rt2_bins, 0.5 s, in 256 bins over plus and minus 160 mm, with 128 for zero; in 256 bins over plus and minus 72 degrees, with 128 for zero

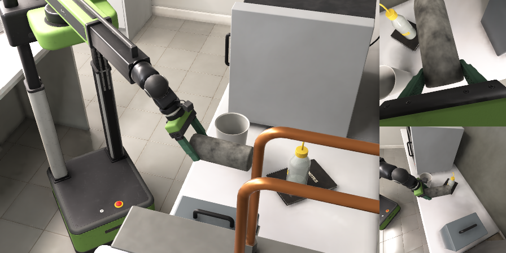R 928 185 1239, 38 37 -85, 65 -76 -5, 78. Camera 1933 -333 2310, -68 33 -65, 45 89 -3

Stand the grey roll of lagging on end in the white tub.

0 127 165 152 161 145 93 140
